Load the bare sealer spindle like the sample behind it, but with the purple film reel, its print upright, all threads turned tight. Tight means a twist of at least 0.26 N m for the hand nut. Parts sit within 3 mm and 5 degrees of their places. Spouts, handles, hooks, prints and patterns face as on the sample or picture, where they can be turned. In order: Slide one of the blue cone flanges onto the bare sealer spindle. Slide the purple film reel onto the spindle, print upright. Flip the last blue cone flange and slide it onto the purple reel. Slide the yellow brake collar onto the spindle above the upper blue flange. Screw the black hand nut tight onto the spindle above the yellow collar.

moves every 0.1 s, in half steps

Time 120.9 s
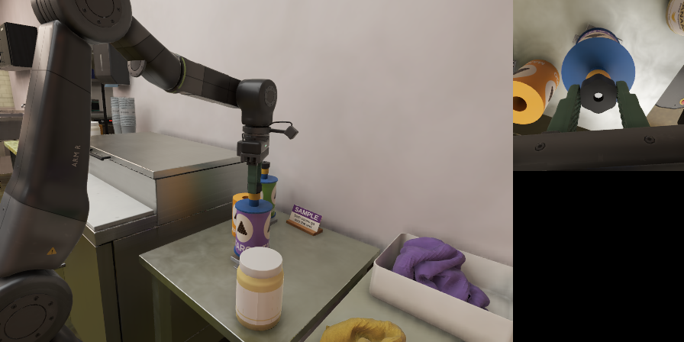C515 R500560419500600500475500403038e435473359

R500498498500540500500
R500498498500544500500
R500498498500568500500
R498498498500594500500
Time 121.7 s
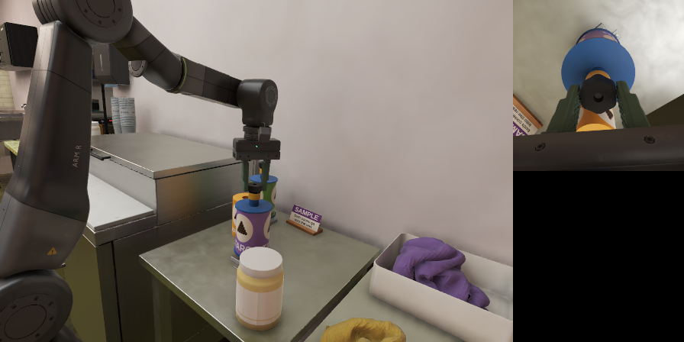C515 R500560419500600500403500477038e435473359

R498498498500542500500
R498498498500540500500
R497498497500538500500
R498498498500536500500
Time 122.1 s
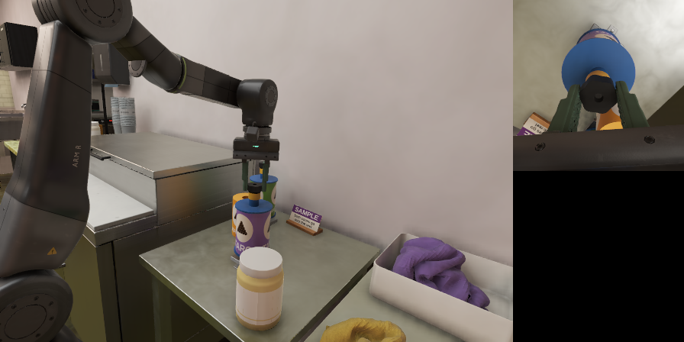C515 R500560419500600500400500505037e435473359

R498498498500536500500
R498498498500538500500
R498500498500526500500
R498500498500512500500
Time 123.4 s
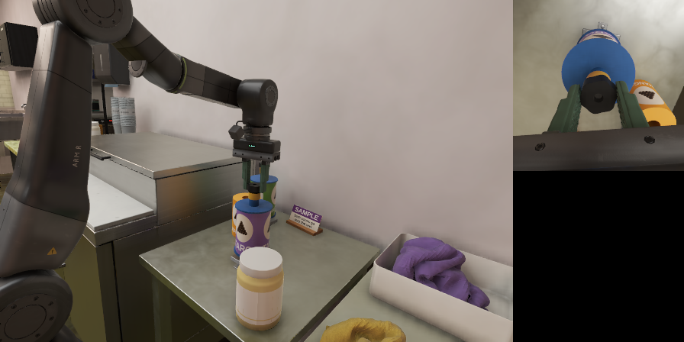C515 R500560419500600499411500546037e435473359

hold
hold
hold
R500500498500492500500
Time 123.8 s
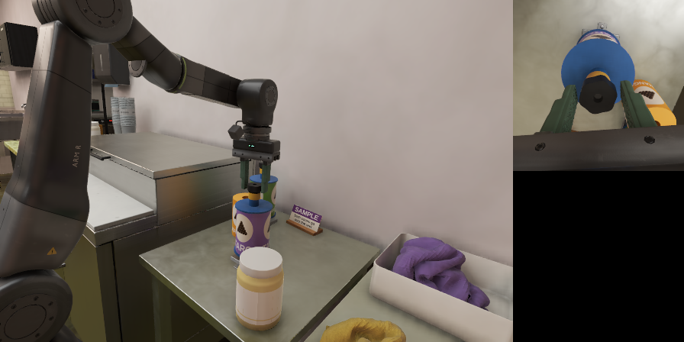C515 R500560419500600499411500546047e435473359

R500500498500478500500
R498498498500454500500
R498498498500426500500
R500498498500410500500
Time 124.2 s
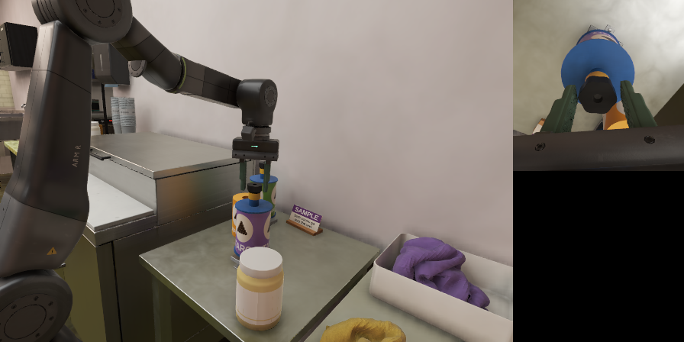C515 R500560419500600499400500504047e435473359

R500498500500404500500
R500498500500404500500
R498500498500404502500
R498500498500404502500
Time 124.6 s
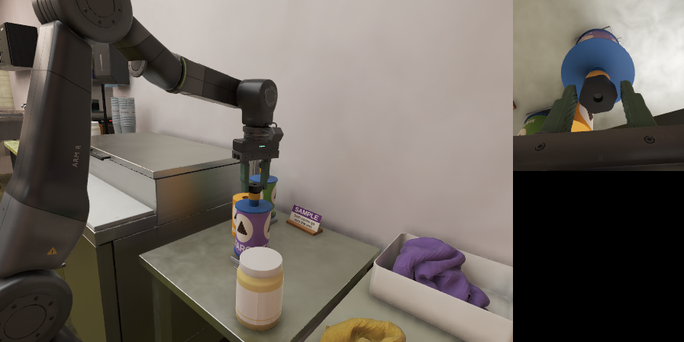C515 R500560419500600499423499436047e435473359

R500498498500404500500
R500498498500404500500
R498498498500404500500
R498500500500404500500
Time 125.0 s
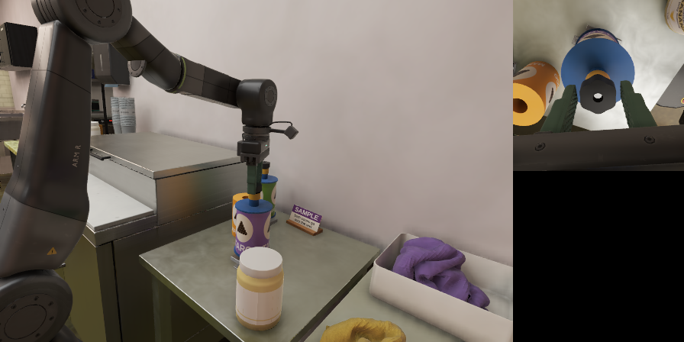C515 R500560419500600499485499401047e435473359

R498498500500404500500
R500498498500404500500
R500498498500404500500
R500500498500418500500
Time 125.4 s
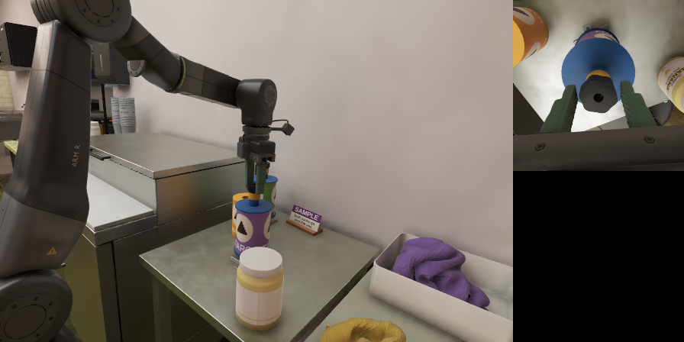C515 R500560419501600500554499416047e435473359

R498500498500442500500
R498498498498466500500
R500498498500486500500
hold
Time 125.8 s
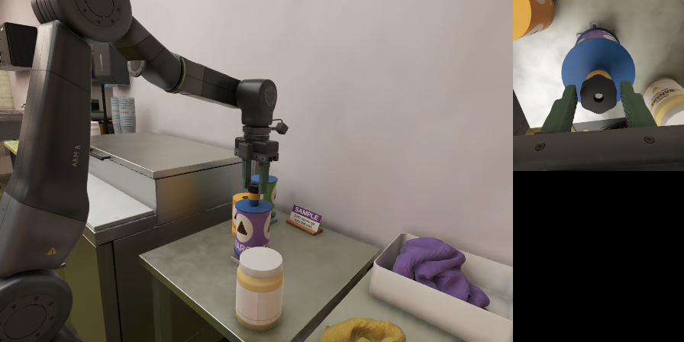C515 R500560419501600500571499430047e435473359

hold
R498498500500500500476
hold
hold
hold
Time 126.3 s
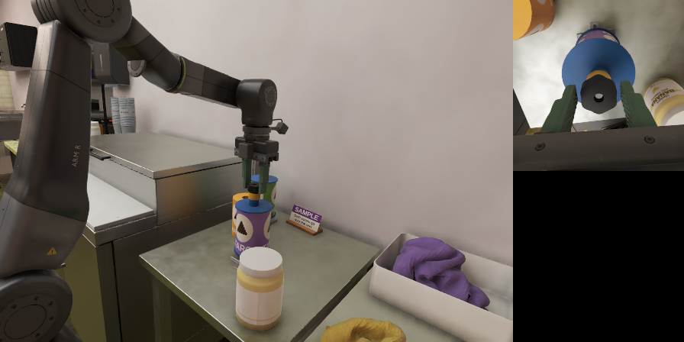C515 R500560419500600500571499430043e435473359

hold
hold
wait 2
R498500498500516500500
R498500498500536500500
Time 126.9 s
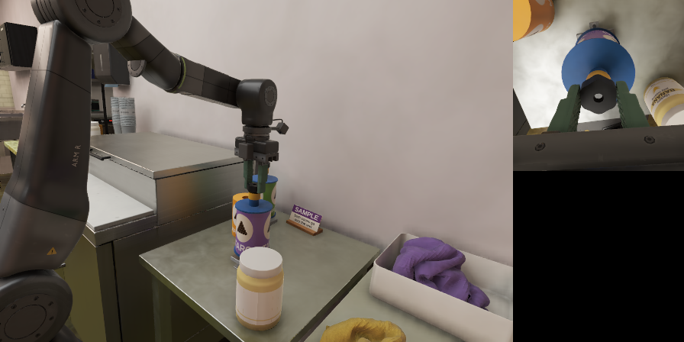C515 R500560419500600500569499427037e435473359

R498498498500568500500
R498498498500588500500
R500498500500572498500
R498498498500492500500
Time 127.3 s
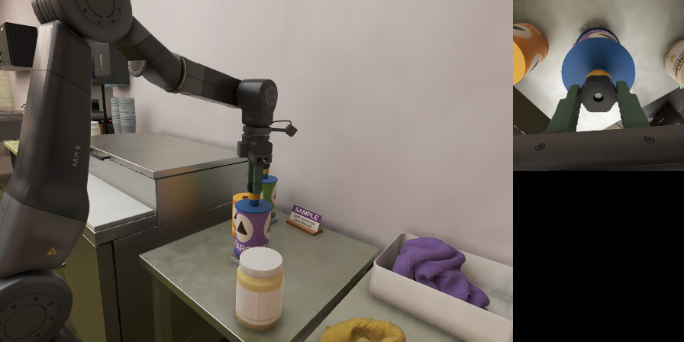C515 R500560419500600499525499403038e435473359

R498498498
hold
hold
hold
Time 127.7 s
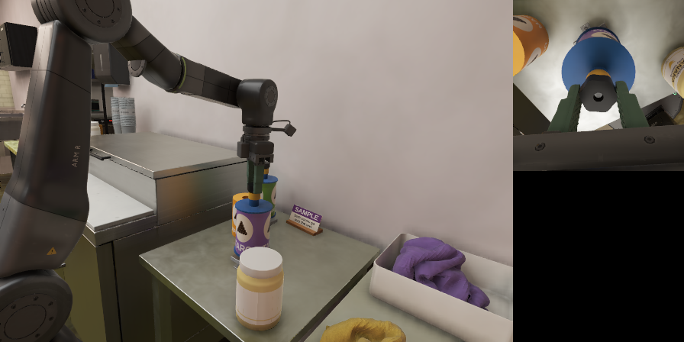C515 R500560419500600500538500407037e435473359

R500498500500524500500
R500498498500546500500
R498498498500538500500
hold
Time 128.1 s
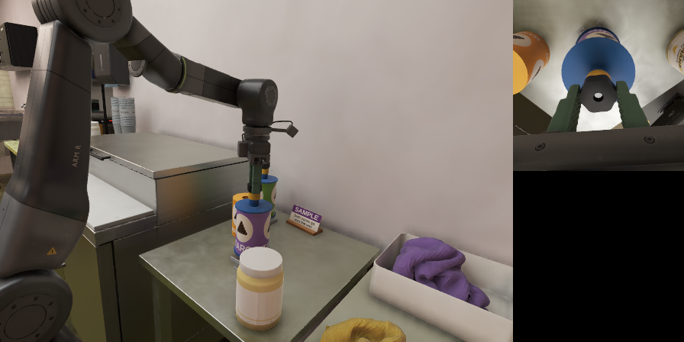C515 R500560419499600500518500402037e435473359

hold
R500498498500516498500
R500498498500528498500
R500498498500522500500
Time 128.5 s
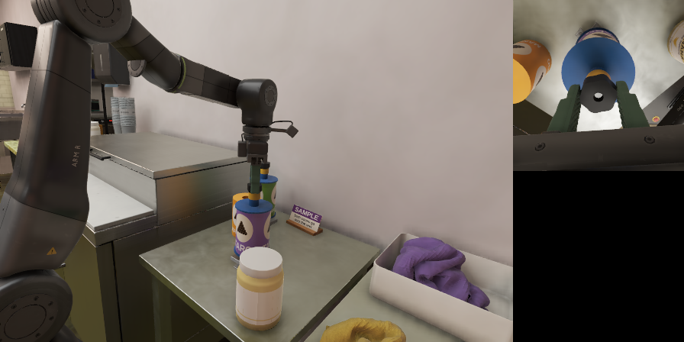C515 R500560419500600500506500400037e435473359

hold
hold
R498500498500500500526
hold
hold
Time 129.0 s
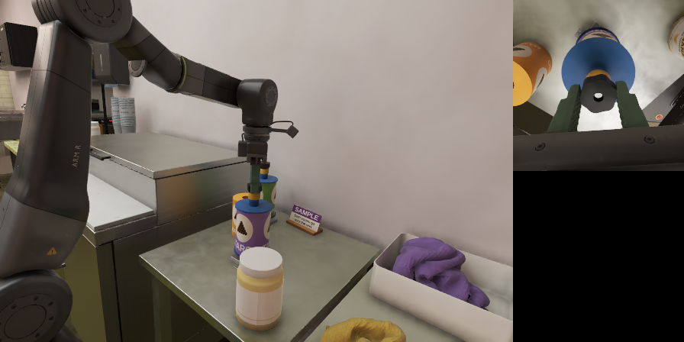C515 R500560419500600500504500400037e435473359

hold
R500498498
hold
hold
R498492500
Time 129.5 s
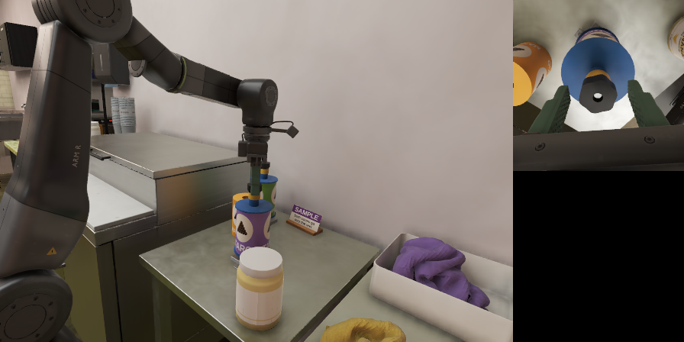C515 R500560419500600500504500400063e435473359

R498482500
R498468498
R499454496
R500440498
